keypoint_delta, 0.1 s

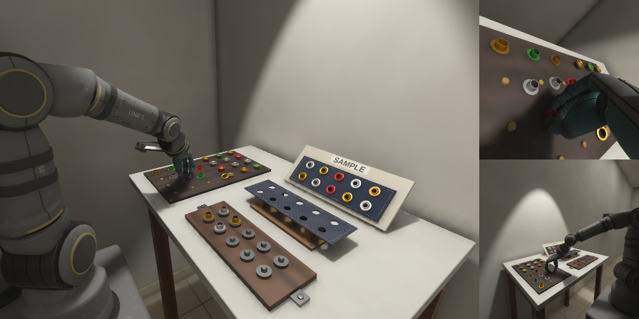R -163 346 706, 0 100 1, 25 -1 97, 10, tips 13 28 104, 18 52 105, 3 51 105. Base. Camera 359, 0 38 93, 100 0 0

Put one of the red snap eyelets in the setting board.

R500487499504499509498499489t501506499i500496499m500497499 B500500500
